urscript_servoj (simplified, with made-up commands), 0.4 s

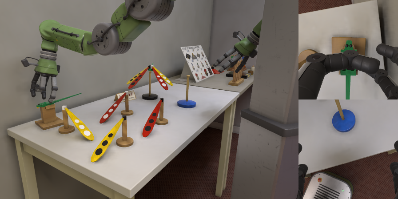R joints 20 -30 27 132 164 127 -163, 405 -188 1019, 53 32 -79, 38 -92 -11, 126, tips 18 -74 147, 18 74 147, -18 74 147, -18 -74 147. L joints 38 43 -1 58 125 120 -55, 497 600 919, -12 23 -97, 90 43 -1, 9, tips 18 46 142, 18 21 103, -18 -33 146, -18 33 146. Torso joints 783. Base. Camera -427 479 1162, 90 -32 -29, -33 -94 1
right: servoj([0.3562, -0.5167, 0.4654, 2.3047, 2.8680, 2.2154, -2.8396])
right: rq_move(0)
right: set_thumb([0.018, -0.074, 0.147])
right: set_index([0.018, 0.074, 0.147])
right: set_middle([-0.018, 0.074, 0.147])
right: set_ring([-0.018, -0.074, 0.147])
left: servoj([0.6592, 0.7571, -0.0236, 1.0130, 2.1774, 2.0868, -0.9616])
left: rq_move(237)
left: set_thumb([0.018, 0.046, 0.142])
left: set_index([0.018, 0.021, 0.103])
left: set_middle([-0.018, -0.033, 0.146])
left: set_ring([-0.018, 0.033, 0.146])
set_torso([0.783])
set_base([0.000, 0.000, 0.0000])

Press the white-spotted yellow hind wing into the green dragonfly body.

right: servoj([0.3571, -0.5174, 0.4654, 2.3054, 2.8684, 2.2156, -2.8403])
left: servoj([0.6520, 0.7714, -0.0676, 0.9572, 2.2388, 1.9634, -0.8572])
left: rq_move(238)
left: set_thumb([0.018, 0.047, 0.142])
left: set_index([0.018, 0.022, 0.103])
left: set_middle([-0.018, -0.034, 0.147])
left: set_ring([-0.018, 0.034, 0.147])
set_base([0.000, 0.000, -0.0001])
